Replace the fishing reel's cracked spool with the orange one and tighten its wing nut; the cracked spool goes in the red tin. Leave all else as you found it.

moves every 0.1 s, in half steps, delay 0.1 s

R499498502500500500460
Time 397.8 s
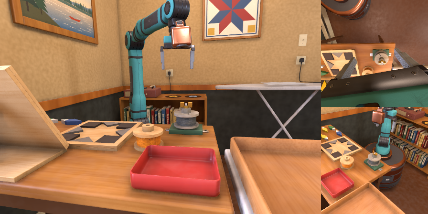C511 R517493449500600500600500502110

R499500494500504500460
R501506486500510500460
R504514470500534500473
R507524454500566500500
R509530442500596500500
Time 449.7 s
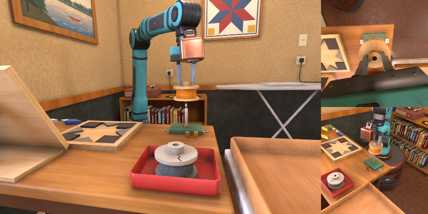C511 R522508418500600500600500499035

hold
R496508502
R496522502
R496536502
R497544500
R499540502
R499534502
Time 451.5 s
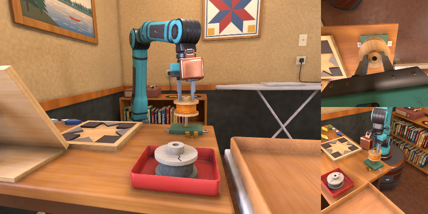C511 R522522418500600500600500499035

R497548503
R497532503
hold
R499504502
hold
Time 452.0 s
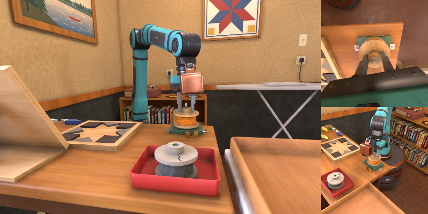C511 R522532418500600500600500499035

hold
hold
R497500503500500500521
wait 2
R497496500
R497494500
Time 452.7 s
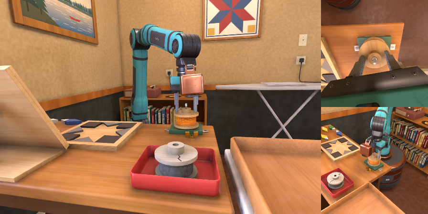C511 R522533418500600500600500499056

R498484499
R499476492
R503474461
R507482428
R511500402
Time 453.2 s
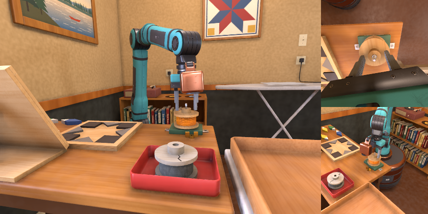C511 R522530417500600500600500499056

R510518400
R507528425
R503530459
R500522484498500499500
hold
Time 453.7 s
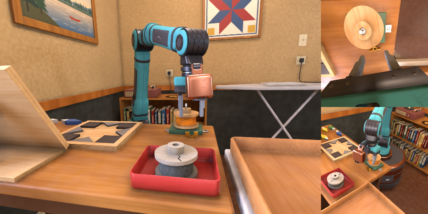C511 R524533400500600501600500499056

hold
hold
hold
R499506502
R499516502
R499538502
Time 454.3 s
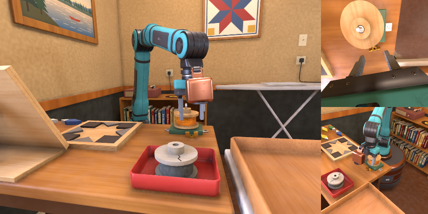C511 R524535399500600500600500499056

R499556502
R497566503
R499562502
R497548503
R499534502
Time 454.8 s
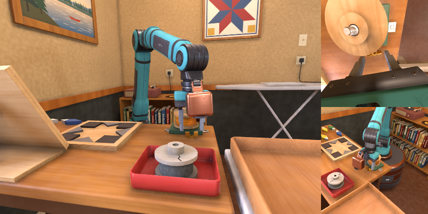C511 R524545399500600500600500499056

hold
R499508502
hold
hold
hold
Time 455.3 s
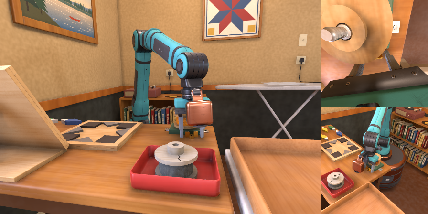C511 R524550399500600500600500499056

R499496502500500500460
R499496502500500500460
R499496502500500500460
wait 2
R499498502500500500460
R499498502500500500490
R497498503500500500490
R497496503500500500490
R497484503
R499466502
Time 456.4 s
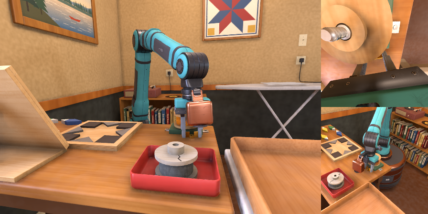C511 R524550399500600500600500499043

R499434502
R499406502
R499390502498496499500
R499390502500488500500
R497410503500456500500
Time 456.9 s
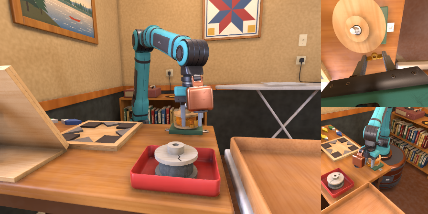C511 R524538399500600500600500499043

R497432503500422500500
R498450506501392498500
R498458509501378498500
R497462513501374498500
R496464515500372500500
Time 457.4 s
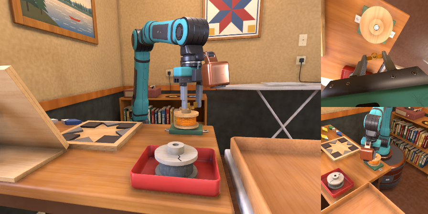C511 R524524400500600500588500548043

R495466519500370500500
R495468522500368500500
R495472527500368500500
R496476530500370500500
R496482533500370500500
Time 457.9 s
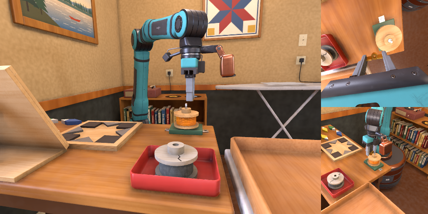C511 R524518403500600500517500599043

R495488535500370500500
R493492536502370501500
R492494538502370501500
R493496536502370501500
R494496539502370501500
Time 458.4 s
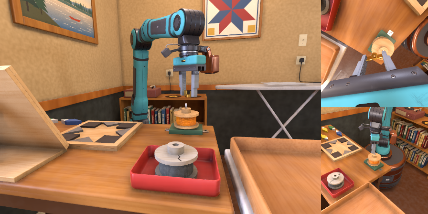C511 R523516410499600500433500574043

R495500537500370500500
R495506535500374500500
R495514527500396500500
R495520519500422500500
R495518512502456501500
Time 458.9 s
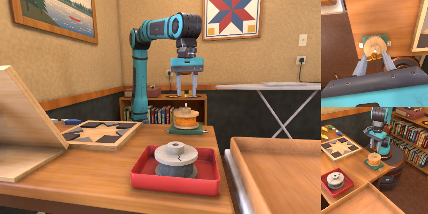C511 R522517417500600499400500497043

hold
hold
R499498502500498500500
R499496502
hold
hold
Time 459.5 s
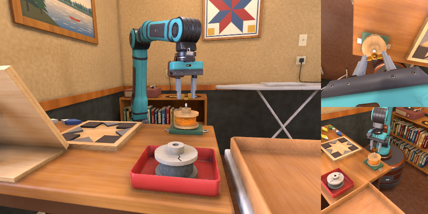C511 R522520418499600500403499477043

R497506503
R497518503
R499526502
R499530502
R499528502
R497524503
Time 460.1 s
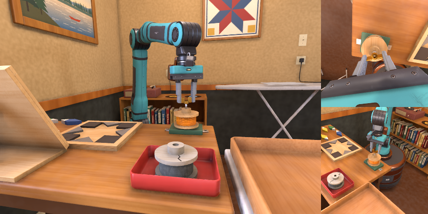C511 R522524418499600500403499477043

R499514502
hold
hold
R499500502500544500500
R499500502500590500500
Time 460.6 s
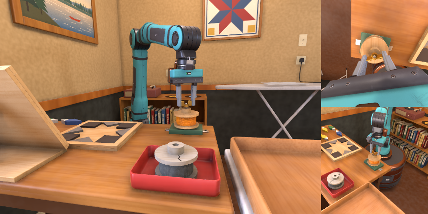C511 R522527418500600500403500477043

R499500502500628500500
R499500502500642500500
R497500503500646500500
R497500503500648500500
R497500503500648500500
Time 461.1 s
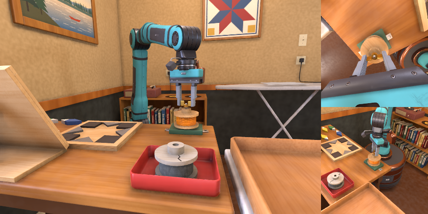C511 R522527418500600500419500559043

R499500502500648500500
R499500502500648500500
R499500502500648500500
R499500502500648500500
R499500502500646500500
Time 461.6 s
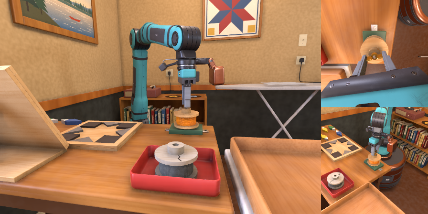C511 R522527418500600501507499600043

R499500502500646500500
R499500502500648500500
R499500502500648500500
R499500502500648500500
R499500502500648500500
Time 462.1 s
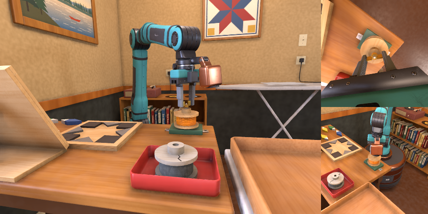C511 R522527418500600500588500548043

R499500502500648500500
R499500502500648500500
R499500502500646500500
R499500502500646500500
R499500502500648500500
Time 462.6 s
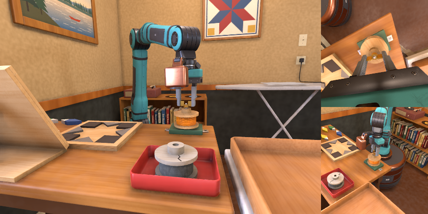C511 R522527418500600500587500451043

R499500502500648500500
R499500502500648500500
R499500502500648500500
R499500502500648500500
R499500502500648500500
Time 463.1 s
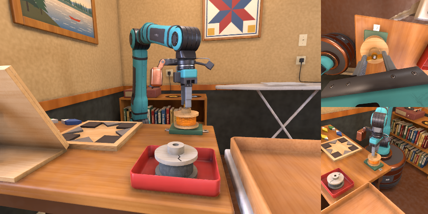C511 R522527418500600500505500400043

R499500502500648500500
R499500502500646500500
R499500502500620500500
R499500502500576500500
hold
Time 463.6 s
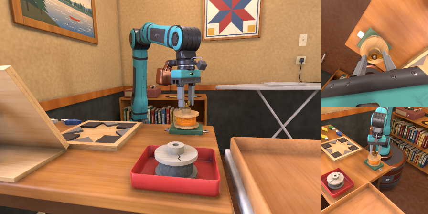C511 R522527418500600500422500438043

hold
hold
hold
R499500502500500500511
hold
hold
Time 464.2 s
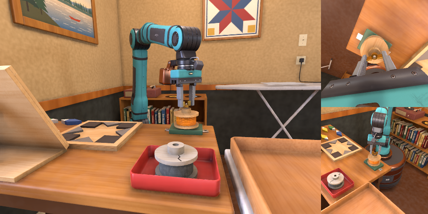C511 R522527418500600500416500445046

hold
R497496503500490500500
R497496503500452500500
R497496503500408500500
R499496502498374499500
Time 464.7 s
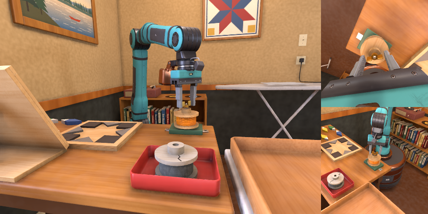C511 R522527418500600500420500440054

R499498502498360499500
R499498502500356500500
R499498502500354500500
R499496502500354500500
R497496503500354500500
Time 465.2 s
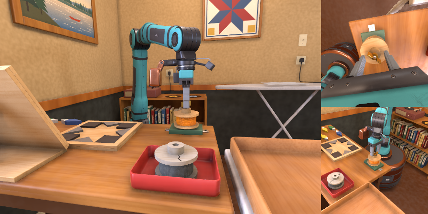C511 R522527418500600500499500400054

R497496503498354499500
R497496503498354499500
R499496502498354499500
R499496502500356500500
R499498502500356500500
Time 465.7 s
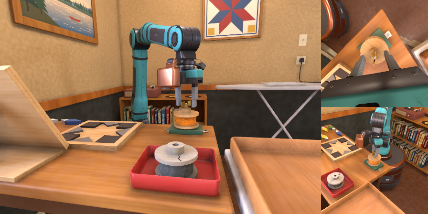C511 R522527418500600500584500446054

R497498503500356500500
R497498503498354499500
R497496503498354499500
R497496500501354498500
R497496500500354500500
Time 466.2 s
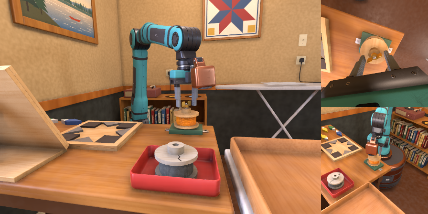C511 R522527418500600500591500541054

R497498500500354500500
R499498502500352500500
R497496503501350498500
R499496502501352498500
R497496500501352498500
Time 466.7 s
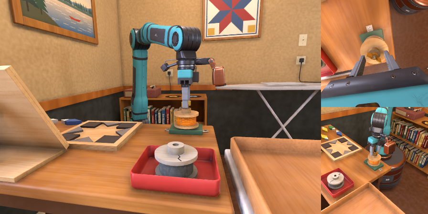C511 R522527418499600500513500599054

R499496502500354500500
R499498502500362500500
R499498502500400500500
R499498502500442500500
hold
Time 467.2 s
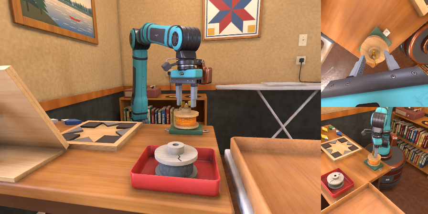C511 R522527418500600500426500567054

hold
hold
hold
R497496503500502500460
R497496503500502500460
R497496503500500500460
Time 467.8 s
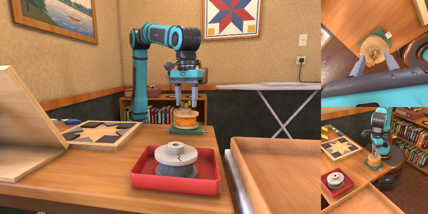C511 R522527418500600500420500559046

R497498500500500500475
hold
hold
R497498500500524500500
R499498502500566500500
R499498502500608500500
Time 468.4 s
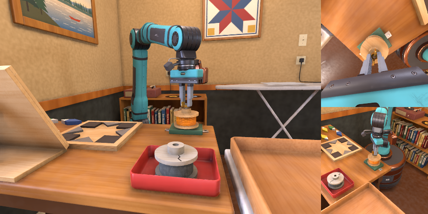C511 R522527418500600500421500561017

R499498502500634500500
R497498503500644500500
R497498503500648500500
R497498503500650500500
R497498503500650500500
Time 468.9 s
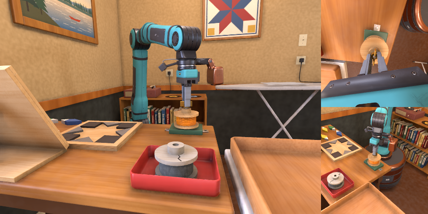C511 R522527418500600501493499600017

R497498503500648500500
R497498503500646500500
R497498503500646500500
R497498503500646500500
R497498503500646500500
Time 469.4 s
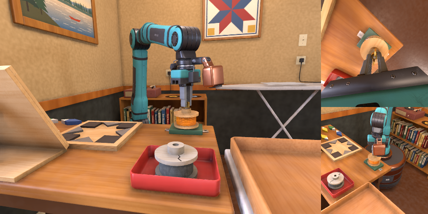C511 R522527418500600501581499558017

R497498503500646500500
R497498503500646500500
R497498503500646500500
R497498503500644500500
R497498503500644500500
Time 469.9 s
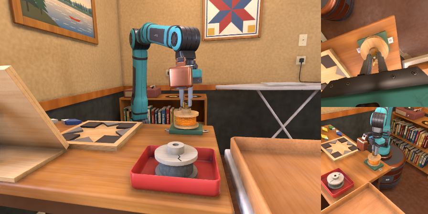C511 R522527418501600500593499462017

R497498503502644501500
R499498502502646501500
R499498502500646500500
R499498502500646500500
R499498502500646500500
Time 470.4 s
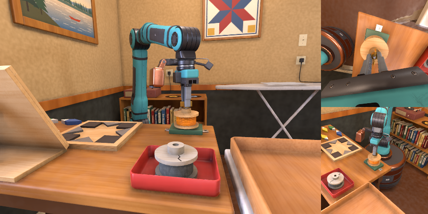C511 R522527418500600499518499402017

R499498502501646498500
R499498502501646498500
R499498502501626498500
R499498502500584500500
hold
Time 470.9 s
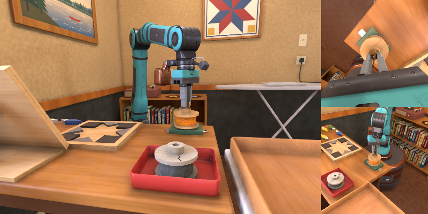C511 R522527418500600500428499431017

hold
hold
hold
R499498502500500500537
hold
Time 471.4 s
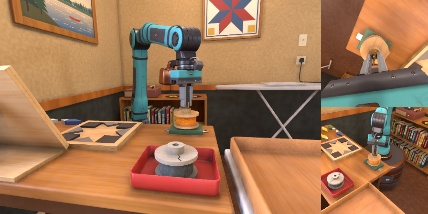C511 R522527418499600500416499445017

hold
hold
R499496502498496499500
R499496502498460499500
R499496502500416500500
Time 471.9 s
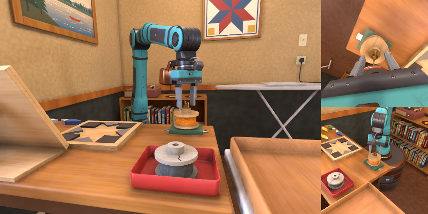C511 R522527418500600500417499444054

R497498503500378500500
R499498502500360500500
R497498503500356500500
R499496502500354500500
R499496502500354500500
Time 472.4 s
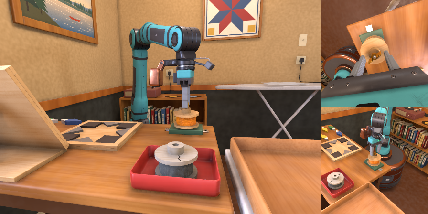C511 R522527418500600500485500401054

R499498502500354500500
R497498503500354500500
R497498503498354499500
R497496503498354499500
R499496502498354499500
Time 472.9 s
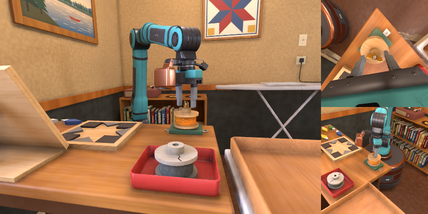C511 R522527418500600500576500435054

R499496502500354500500
R499498502500354500500
R497498500500354500500
R496498502500354497500
R496496502501354498500
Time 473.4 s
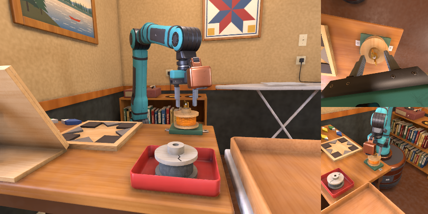C511 R522527418500600500596500529054

R497496503501354498500
R499496502500354500500
R499498502498354499500
R499498502500354500500
R499498502500352500500
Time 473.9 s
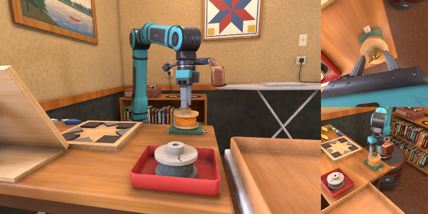C511 R522527418500600500526500597054

R499498502500352500500
R497498500501354498500
R496496502500354500500
R497496500502354501500
R499496502500354500500
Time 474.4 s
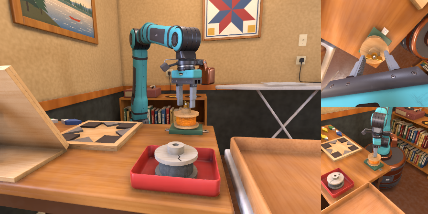C511 R522527418500600500432500573054

R499498502502354501500
R499498502500354500500
R499498502500378500500
R499498502500420500500
hold
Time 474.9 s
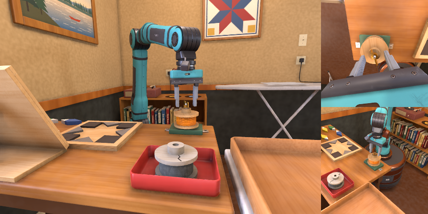C511 R522527418500600500401500486054

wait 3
R497496503500500500460
R497496503500500500460
R499496502500500500460
hold
R499498502
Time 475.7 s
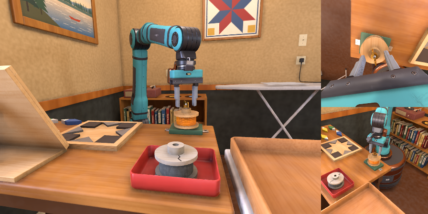C511 R522527418500600500403500476046

R499498502500500500465
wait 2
R497498503500508500500
R497498503500546500500
R497498503500590500500
R497498503500624500500
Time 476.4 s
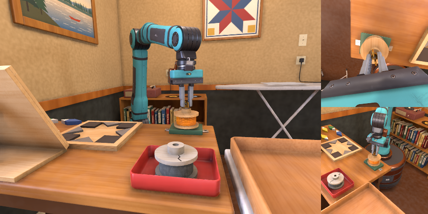C511 R522527418500600500402500482018

R497498503500640500500
R497498503500646500500
R497498503500648500500
R497498503500648500500
R497498503500648500500
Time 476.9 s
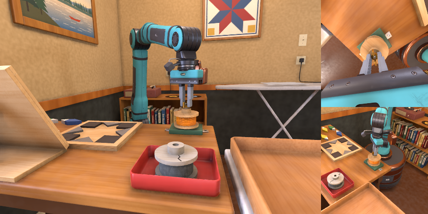C511 R522527418499600500425499566018

R497498503500646500500
R499498502500646500500
R499498502500648500500
R499498502500648500500
R499498502500648500500
